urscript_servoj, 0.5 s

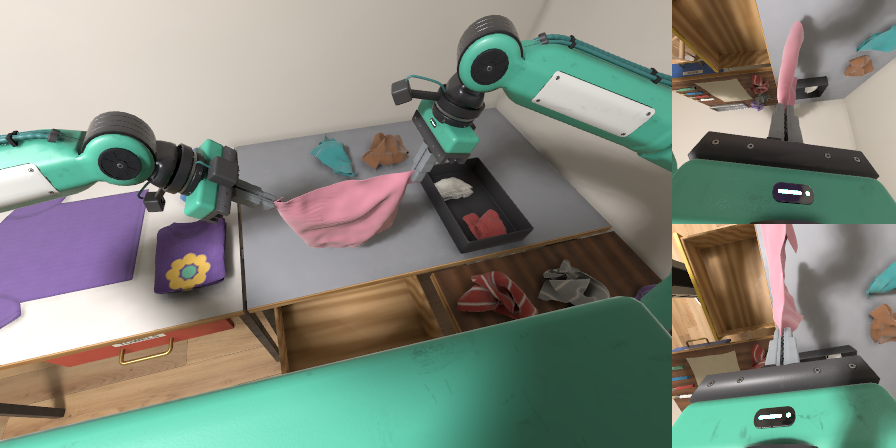R joints 79 61 -68 124 96 -92 -29, 474 -242 1132, 3 20 -98, 100 3 4, 2. L joints 91 49 -93 125 99 -43 148, 468 34 1127, 4 -71 -71, 96 -16 22, 2. Torso joints 726. Base. Head -12 54. Camera 128 -16 1507, 57 -12 -81, -21 -98 0
servoj([1.3730, 1.0729, -1.1825, 2.1666, 1.6794, -1.6034, -0.5123]) # right
rq_move(250) # right
servoj([1.5893, 0.8470, -1.6235, 2.1884, 1.7257, -0.7572, 2.5850]) # left
rq_move(251) # left
set_torso([0.726])
set_base([0.000, 0.000, 0.0000])
set_head([-0.2113, 0.9415])

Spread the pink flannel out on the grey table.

servoj([1.3175, 1.2188, -1.2161, 2.4113, 1.5839, -1.4807, -0.4287]) # right
rq_move(248) # right
servoj([1.5700, 0.8834, -1.7070, 2.4036, 1.3613, -0.6940, 2.8666]) # left
rq_move(247) # left
set_base([0.000, 0.000, -0.0001])
